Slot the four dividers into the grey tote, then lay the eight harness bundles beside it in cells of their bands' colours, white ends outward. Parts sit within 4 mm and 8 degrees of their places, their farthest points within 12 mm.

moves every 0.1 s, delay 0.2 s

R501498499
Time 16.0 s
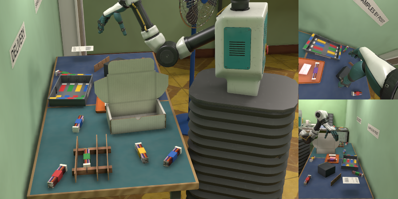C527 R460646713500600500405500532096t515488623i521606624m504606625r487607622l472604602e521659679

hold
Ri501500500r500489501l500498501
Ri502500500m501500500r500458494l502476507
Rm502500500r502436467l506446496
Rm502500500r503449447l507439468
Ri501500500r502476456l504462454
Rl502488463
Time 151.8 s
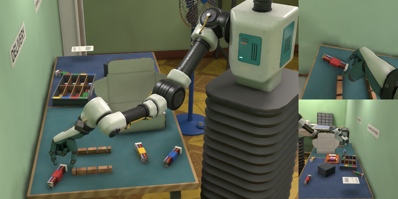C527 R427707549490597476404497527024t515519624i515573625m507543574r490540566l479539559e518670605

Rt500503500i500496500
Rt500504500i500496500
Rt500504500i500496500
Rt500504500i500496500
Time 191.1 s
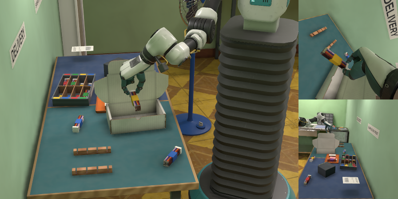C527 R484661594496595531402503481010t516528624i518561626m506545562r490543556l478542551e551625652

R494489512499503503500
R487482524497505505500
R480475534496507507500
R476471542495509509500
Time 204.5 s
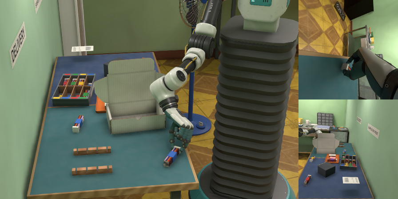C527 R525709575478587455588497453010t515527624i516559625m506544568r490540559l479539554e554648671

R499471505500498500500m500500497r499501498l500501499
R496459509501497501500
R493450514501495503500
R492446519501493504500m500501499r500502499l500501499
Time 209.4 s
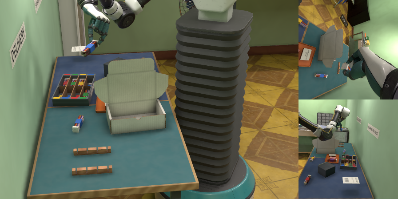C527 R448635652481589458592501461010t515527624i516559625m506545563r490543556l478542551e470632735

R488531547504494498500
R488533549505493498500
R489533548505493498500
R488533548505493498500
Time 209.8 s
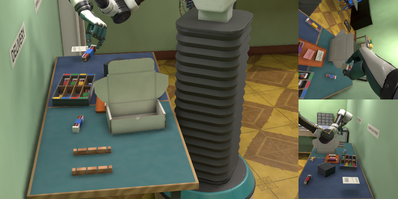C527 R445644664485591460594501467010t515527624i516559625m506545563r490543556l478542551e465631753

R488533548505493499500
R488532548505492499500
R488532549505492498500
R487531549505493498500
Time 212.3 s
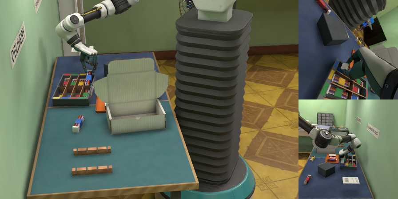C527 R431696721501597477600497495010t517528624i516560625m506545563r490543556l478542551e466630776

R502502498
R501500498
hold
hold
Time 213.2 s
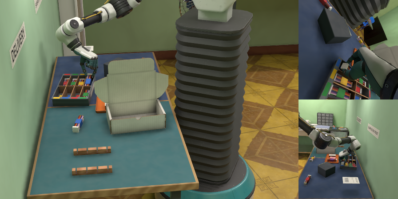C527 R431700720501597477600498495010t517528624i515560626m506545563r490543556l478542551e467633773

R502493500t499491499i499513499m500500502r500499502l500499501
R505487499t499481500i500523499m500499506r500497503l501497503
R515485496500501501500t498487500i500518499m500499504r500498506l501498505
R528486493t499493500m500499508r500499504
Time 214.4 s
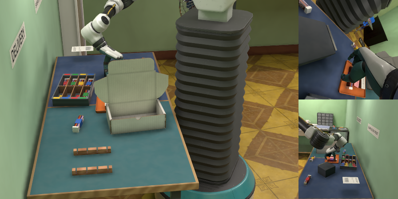C527 R463697712500597476600499494038t515511624i515583625m506544574r490540564l478539558e469627791

R557502487499501499500
R557502487
R556502487499501500500
R553502487499501500500
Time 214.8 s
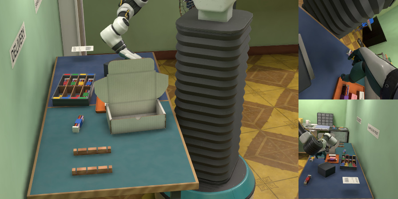C527 R486699708501597475600497493038t515511624i515583625m506544574r490540566l479539559e480639793

R542501489499501500500
R530500492
R515499496
R505499498
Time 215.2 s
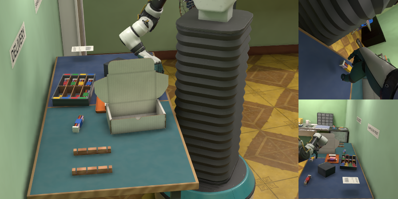C527 R506700703501596474600497492038t515511624i515583625m506544574r490540566l479539559e503657789

hold
hold
hold
hold
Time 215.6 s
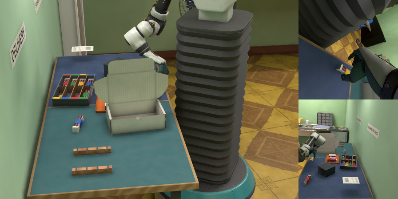C527 R510700702501596474600497492038t515511624i515583625m506544574r490540566l479539559e509660788

hold
R501500498
hold
R501500498
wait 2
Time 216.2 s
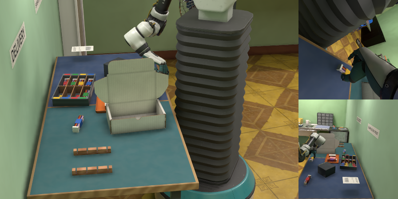C527 R510700702501596474600496492038t515511624i515583625m506544574r490540566l479539559e509660787

hold
R500502499t500505500i500495500
R500505499
R500509499501501500500i500495500
R500511499t500504500i500495500
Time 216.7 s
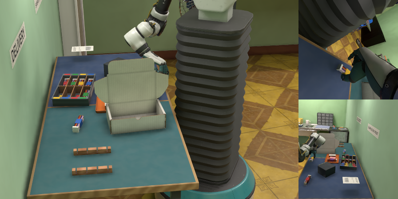C527 R510701702501596474600496492036t515511624i515582625m506544574r490540566l479539559e510661787

R501512499i500495500
R501511499t500504500i500495500
R500509499t500504500i500495500
R500506499t500504500i500496500
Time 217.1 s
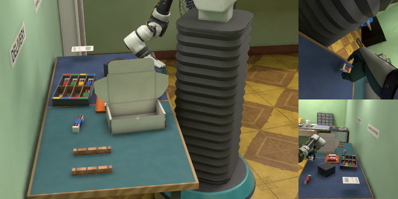C527 R510705702501597474600496491028t515517624i515575625m506544574r490540566l479539559e512662786

Rt500504500i500496500
Rt500504500i500496500
R501499499t500504500i500496500
Rt500504500i500495500
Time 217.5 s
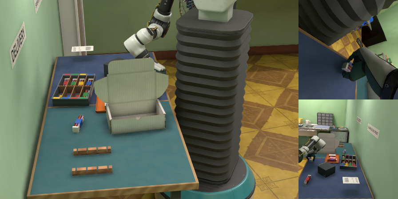C527 R510708702501597474600496491021t515521624i515570625m506544574r490540566l479539559e514663785

Rt500504500i500495500
Rt500504500i500495500
Rt499504500i500495500
Rt500501500i500499500
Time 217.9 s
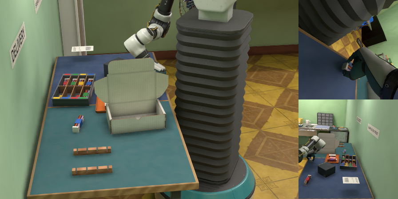C527 R510708702501597474600496491013t515526624i515565625m506544574r490540566l479539559e514663785

Rt500508498i501492497m500500499r500500499l500500499
Rt502516495i503484494m500500497r500500497l500500497
Rt502521493i503480492
Rt502521493i503481493m500500497r500500497
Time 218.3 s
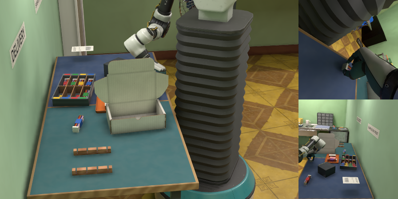C527 R510708702501597474600496491011t515527625i515562625m506544574r490540566l479539559e514663785

Ri504480492m500500497r500500497l501501498
Rm500500497l501501498
Rm500500497r500500497l501501498
R500496499m500500497r500500497l500500498
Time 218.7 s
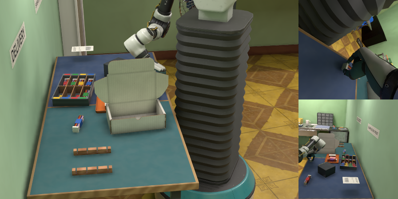C527 R510708702501597474600496491009t515529624i516562625m507544570r490540562l479539556e514663785

R500490499500501501500
R495483498499505502500m500500497r500501497l500500498
R488476497499511503500
R479474495498518504500
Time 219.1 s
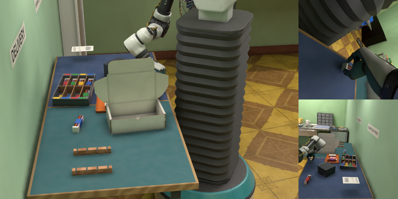C527 R510707702501597474600497491009t515529624i518562625m507544566r490540559l479540553e513662786

R473475493498524505500t503520493i501480492m500501498r499501499l500501499
R470478491497528505500
R470480490496529505500
R469482489494529504500t503520494r500502499l500501499
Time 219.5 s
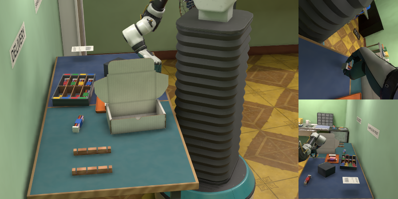C527 R501698700489596473595502468009t515529624i517562625m507544564r490541557l479540552e502655793

R469485489493529504500
R467487489492529502500
R467489488491528501500
R465491488491528500500
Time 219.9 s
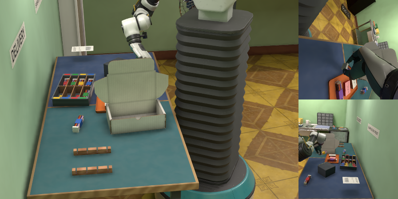C527 R490691697476594474578503437010t516529624i515561625m507545563r490543556l478542551e494646800

R464492488491529499500
R464491489490529498500
R463491489490529498500
R462493489490528497500
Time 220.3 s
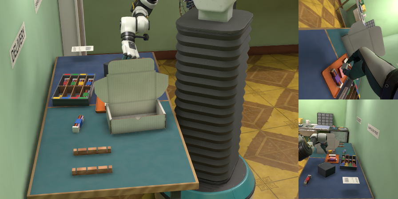C527 R474686692465591476544493410010t517529624i515561625m507545563r490543556l478542551e493644802

R463494489490528496500
R462494489491528495500
R462495489492529493500
R461495488493529492500
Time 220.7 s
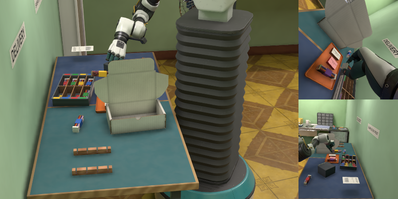C527 R459683688461589477507478403010t517529624i515561625m507545563r490543556l478542551e495648799

R461496488494529492500
R461496488494529492500
R461495489495528491500
R463495490496528490500
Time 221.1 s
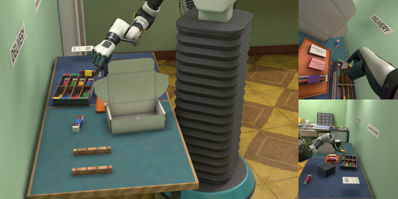C527 R443681684463591483467470411010t517529624i515561625m507545563r490543556l478542551e496654788

R464494490497528489500t501521493
R465495490498528488500
R465494490499528487500
R467496490500527487500
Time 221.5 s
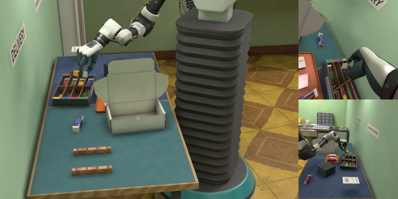C527 R428680680471595489432472432010t517529624i515561625m507545563r490543556l478542551e494657773

R467498489500528487500
R467502489500528489500
R467506490500528491500
R471511491500525493500
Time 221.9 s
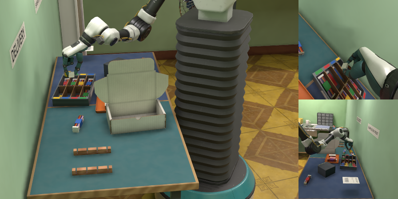C527 R414679677486599495408485464009t516529624i515561625m507545563r490543556l478542551e489655752

R476516493500522495500
R484518495500516497500
R493516497501509498500
R500510499
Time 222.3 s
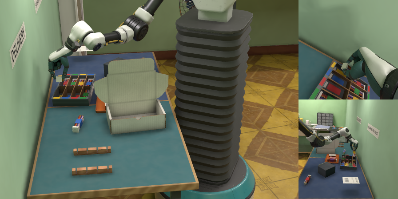C527 R402683673496600497400496497009t516529624i515561625m507545563r490543556l478542551e485647732

R502504500
R502500501500500501500
Rt500521494
hold
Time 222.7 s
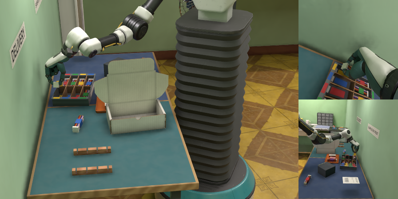C527 R400688672498600498400498505009t516529624i515561625m507545563r490543556l478542551e485645727

hold
hold
R501497501
R501496502
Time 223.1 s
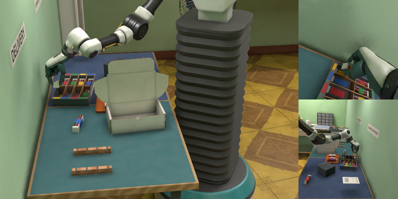C527 R400688672497600498400497505009t515529624i515561625m507545563r490543556l478542551e485645727

hold
hold
hold
R502505500
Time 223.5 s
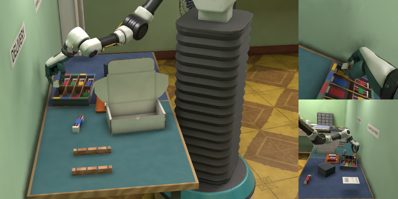C527 R400688673497600498400497505009t515529624i515561625m507545563r490543556l478542551e485645728

R503512500500499500500
R503518500
R502519500
R501517501
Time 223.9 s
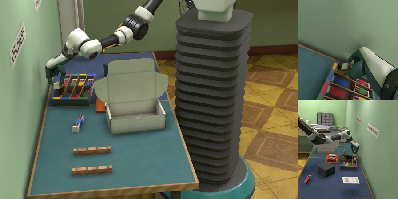C527 R400690672497600498400497505009t515529624i515561625m507545563r490543556l478542551e486645728

R501513502t503521493
R501508502
R502505502499500500500
R502501502
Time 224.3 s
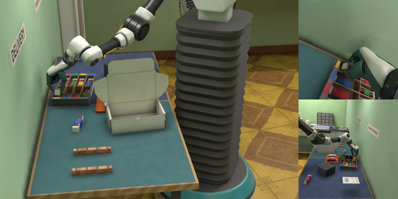C527 R400698673497600498400497505009t515529624i515561625m507545563r490543556l478542551e487645727

R502499503
R501498502
hold
hold
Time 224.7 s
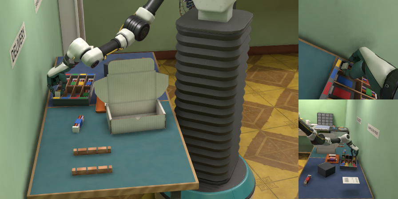C527 R400700673497600497400497505009t516529624i515561625m507545563r490543556l478542551e487646727

hold
Rt501511497i502490497
R501498500t501500500i500499500
Rt500498500i500502500
Rt500496500i500504500
R502493501t500493500i500509500m500500502r500499502l500499501
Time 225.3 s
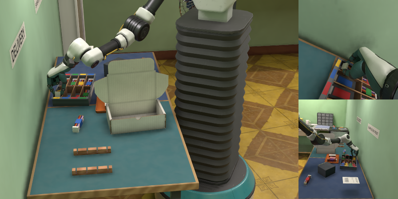C527 R400700673497600497400497505011t516528624i516562625m507545563r490543556l478542551e487646727

R503486501500500501500t499493500i499509500m500500504r500496504l501498505
R505478503500499503500t499496500i499506500m500498507r500499505l500498504
R510473505499498506500i500502500m500498508r500499503l501498506
R516472509499497509500t500501500m500499507r500500506
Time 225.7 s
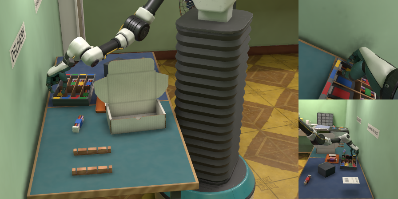C527 R400698673497600497400497505021t516522625i515570625m507545565r490542558l478541552e487646728

R521473511499497511500r500499505l501500504
R520477511499497510500l500500502
R516483508499498508500r500500502
R509490504l500500501
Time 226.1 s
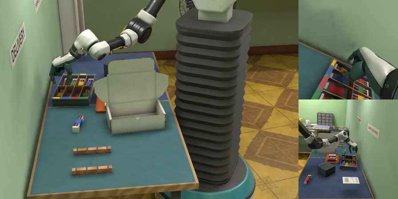C527 R405688676486599496401486501022t515521625i515572625m507543573r490540564l479539558e490653738

hold
R501498500500499500500
hold
hold
